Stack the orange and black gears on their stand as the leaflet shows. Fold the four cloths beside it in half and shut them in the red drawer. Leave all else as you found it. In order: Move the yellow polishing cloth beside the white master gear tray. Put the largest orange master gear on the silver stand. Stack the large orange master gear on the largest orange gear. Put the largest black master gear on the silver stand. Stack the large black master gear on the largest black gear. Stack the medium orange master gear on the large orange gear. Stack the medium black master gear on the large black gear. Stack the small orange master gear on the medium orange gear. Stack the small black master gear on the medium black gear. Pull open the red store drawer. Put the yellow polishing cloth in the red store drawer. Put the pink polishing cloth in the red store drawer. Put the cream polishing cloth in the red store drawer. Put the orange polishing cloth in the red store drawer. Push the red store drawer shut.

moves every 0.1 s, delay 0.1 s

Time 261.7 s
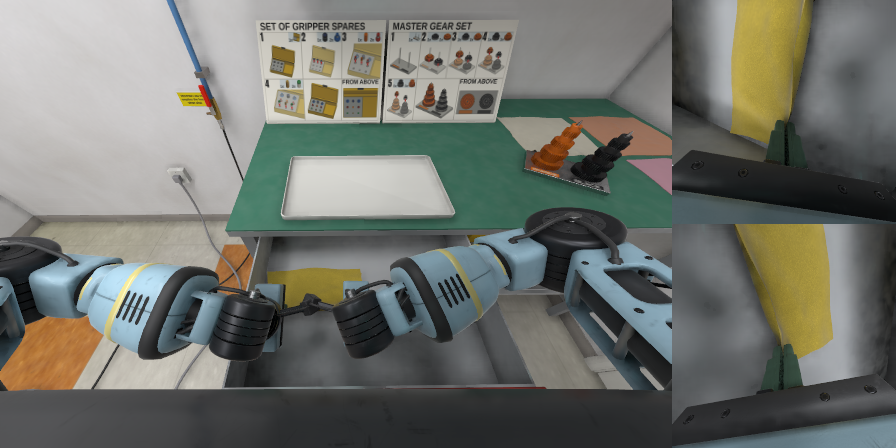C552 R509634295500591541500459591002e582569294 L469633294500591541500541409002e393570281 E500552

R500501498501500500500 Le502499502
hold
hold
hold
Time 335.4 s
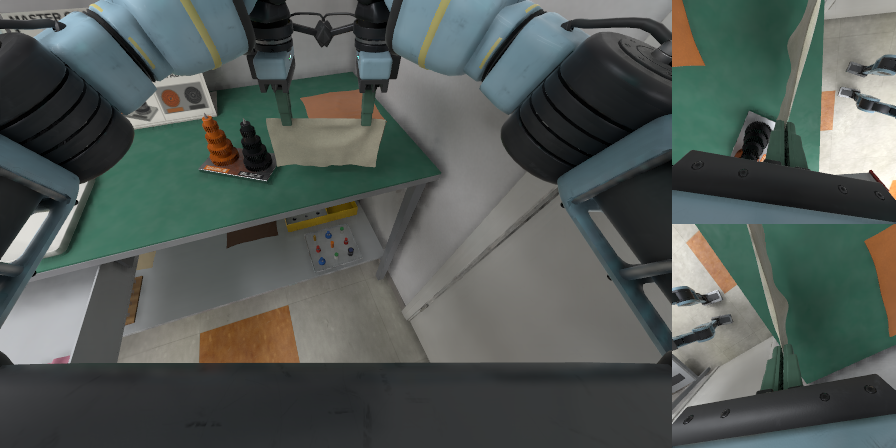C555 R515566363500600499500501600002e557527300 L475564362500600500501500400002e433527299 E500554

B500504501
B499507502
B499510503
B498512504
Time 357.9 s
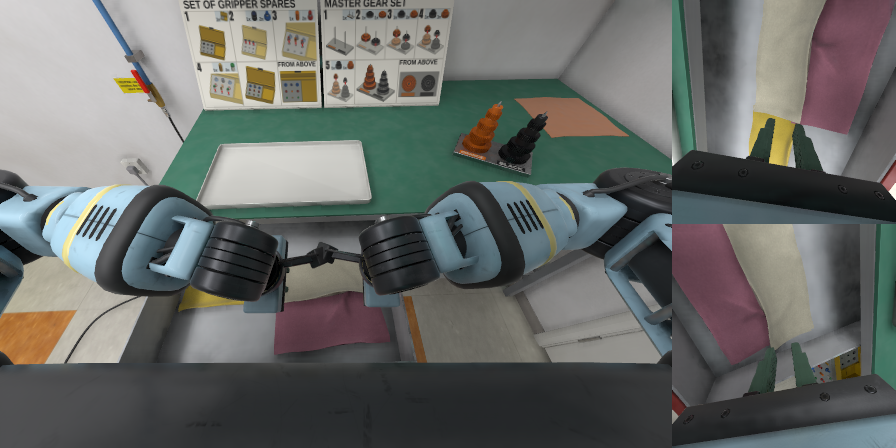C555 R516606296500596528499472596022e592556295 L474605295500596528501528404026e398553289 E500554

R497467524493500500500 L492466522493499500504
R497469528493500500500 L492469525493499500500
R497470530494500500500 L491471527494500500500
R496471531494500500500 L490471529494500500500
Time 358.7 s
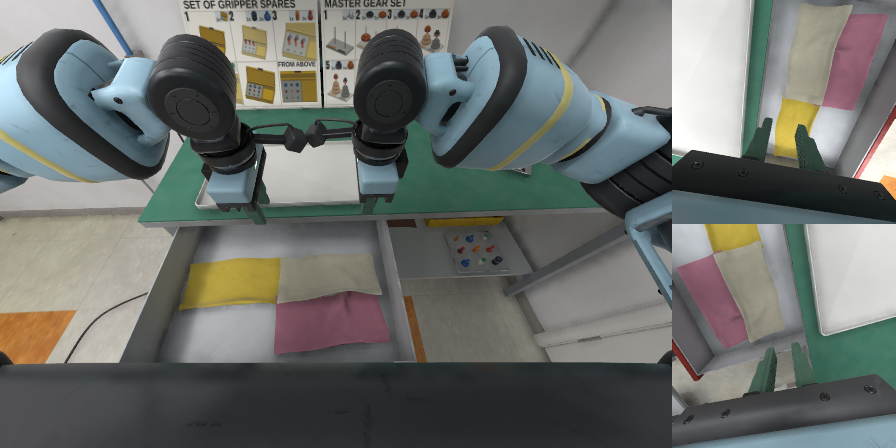C555 R513580321500600509496491600022e588540298 L466578317500600509503509400033e393538288 E500554

R496479537496494500500 L492480533497493500503
R496482538497492500500 L493483533498491500500
R495484539498490500500 L493483534498490500500
R495484540499490499500e471484503 L493484534498490500500
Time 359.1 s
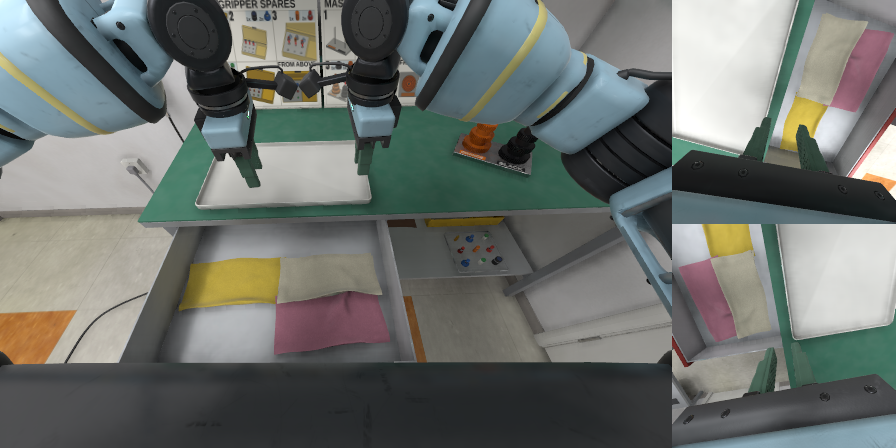C555 R511571337499600503486497599022e579535300 L463570331500600504514504401036e397534290 E500554

R496484540499490499500e467482502 L493485534499491500503
R496486536499491500500 L493486531499491500500
R496489531499493500500 L494488526499492500500
R497492523500495499500 L496491519499495500500
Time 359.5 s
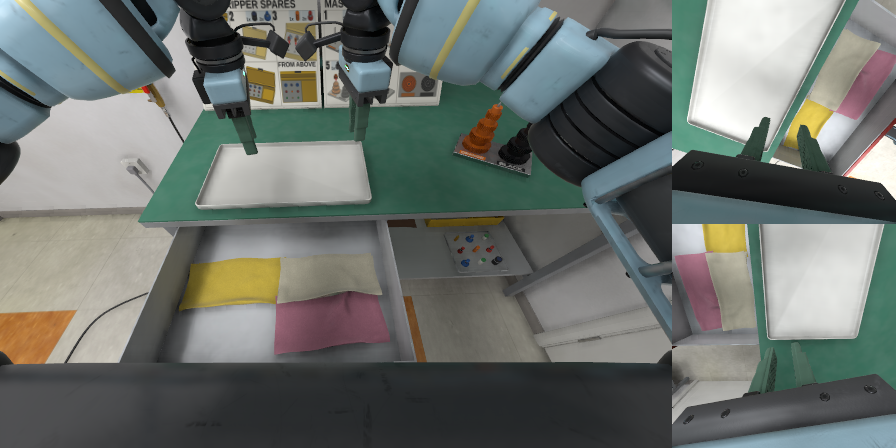C555 R510565353500600499473501596022e565529301 L460563344500600501528500404039e404531293 E500554

R498495514501496499500 L498494512500497500500
R500497507 L499497505
hold
hold
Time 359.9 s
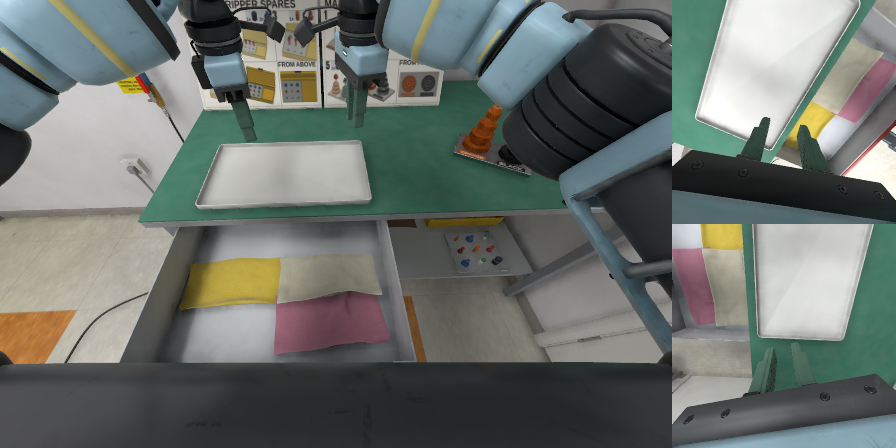C555 R509563358500600499468501595022e556526300 L459561349501600500531500405039e408529294 E500554

hold
B500499500
B501496499
B501492498
B502488497
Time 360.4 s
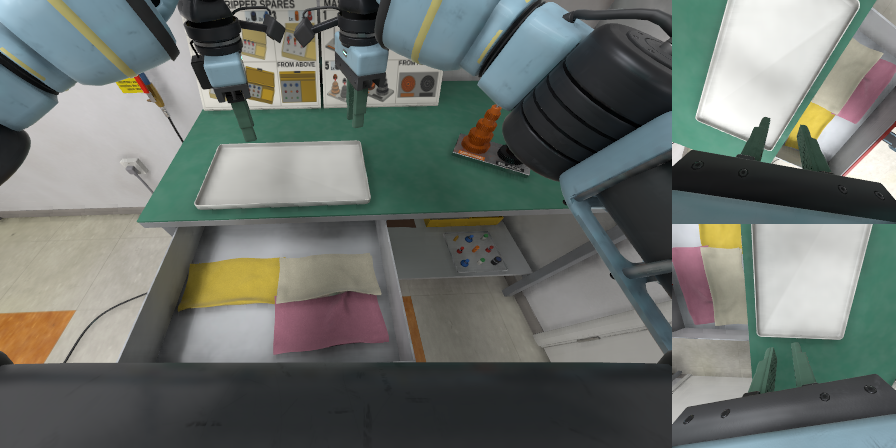C555 R509563358501600500468500595022e556526300 L459561349501600500531500405039e408529294 E500554

B503485497
B503481496
B504477495
L501500500 B504474494
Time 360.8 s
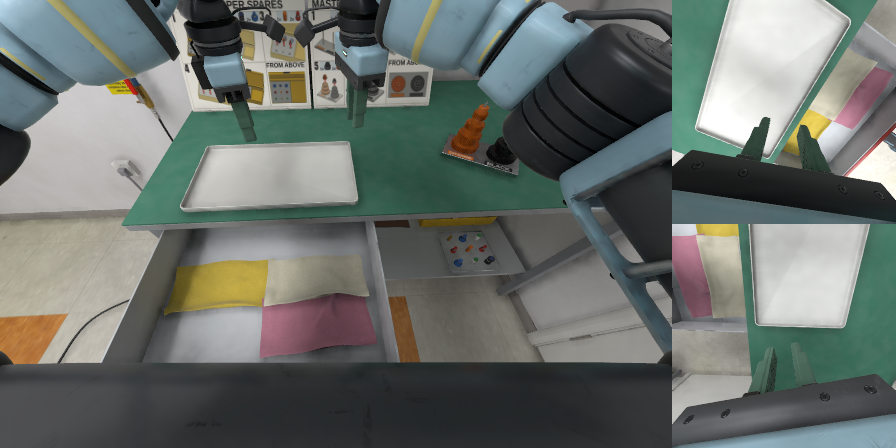C555 R509563358501600500468500595022e555526300 L459561349501600500531500405039e407529294 E500554

B505471493
B505469493
B506467493
R500500500 B506465492
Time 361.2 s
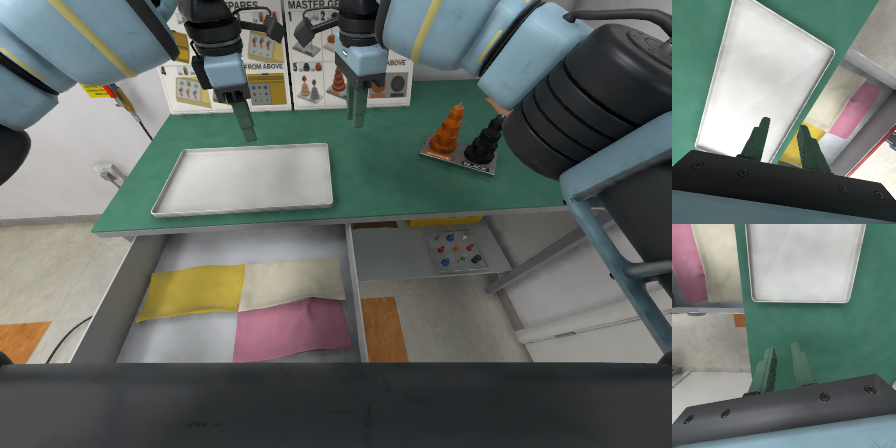C555 R509563358500600500468500595022e554526300 L459561349501600500531500405039e406529294 E500554

B506463491
B506462491
B506461492
B507461492
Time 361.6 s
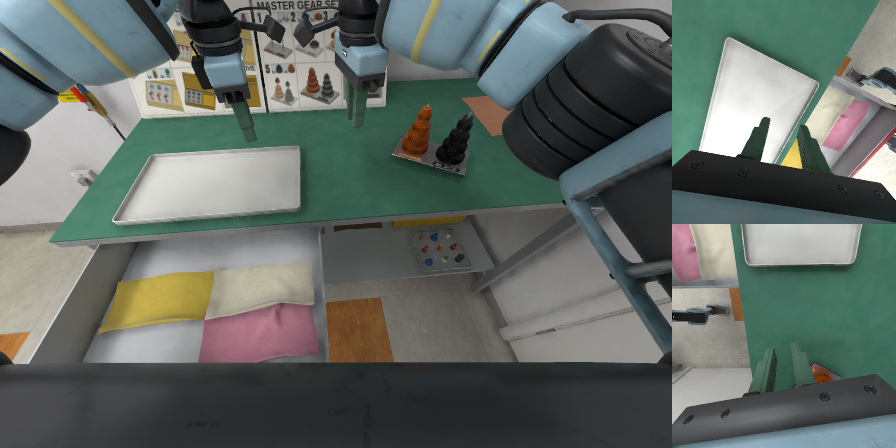C555 R509563358500600500468500595022e554526300 L459561349500600500531500405039e405529294 E500554

B507461491
B506462491
B506463492
B506464492
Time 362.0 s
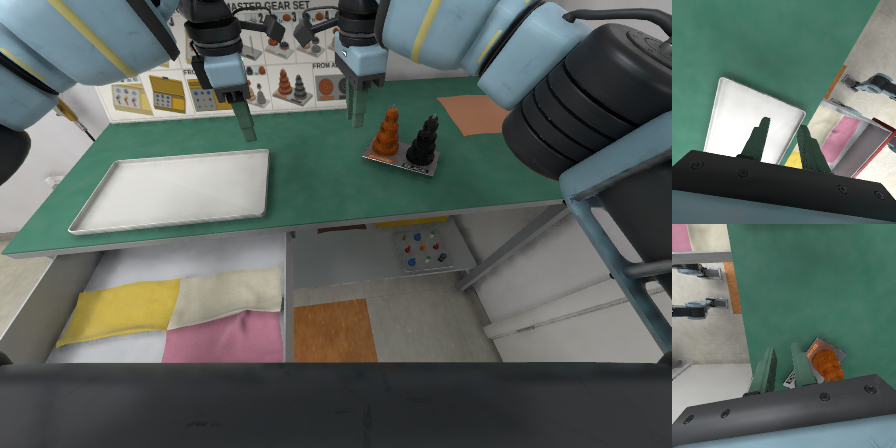C555 R509563358500600500468500595022e554526300 L459561349500600500531500405039e405529293 E500554

B506466492
B505468493
B505471493
B504474494
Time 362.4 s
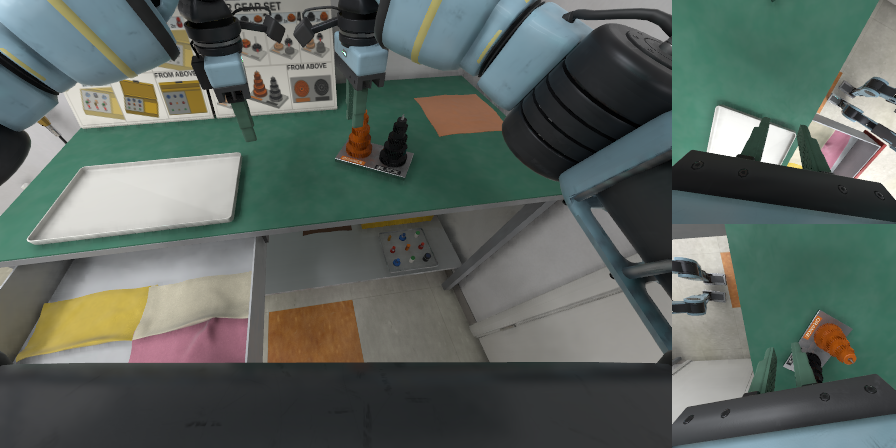C555 R509563358500600500468500595022e554526300 L459561349500600500531500405039e406529294 E500554

B504477495
B503480496
B503483496
B502487497
